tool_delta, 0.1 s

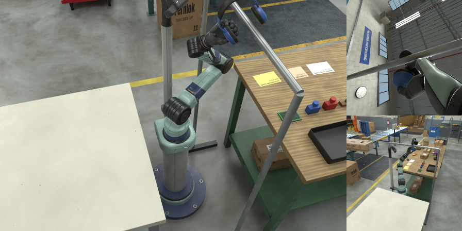R 228 723 1002, 17 -52 -84, 73 -51 46, 28, tips 14 21 124, 22 64 125, 4 65 125, -12 67 122, -28 62 109. Camera 2244, 0 77 64, 100 0 0

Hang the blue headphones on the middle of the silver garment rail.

R505505483491506482485t502533489i499484495m501490496r499497499l501499500
